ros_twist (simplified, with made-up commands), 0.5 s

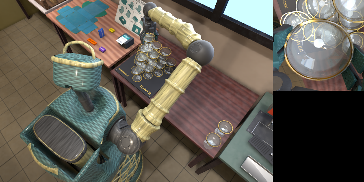R 728 101 387, -1 0 -100, 78 -63 -1, 91. Base. Camera -116 -419 1279, 42 33 -85, 57 -82 -3

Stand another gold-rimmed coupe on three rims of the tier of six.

twist: {linear: {x: -0.005, y: 0.031, z: -0.032}, angular: {x: -0.01, y: 0.00, z: -0.02}}
gripper: {position: 0.081}
cmd_vel: {linear: {x: 0.000, y: 0.000}, angular: {z: 0.000}}
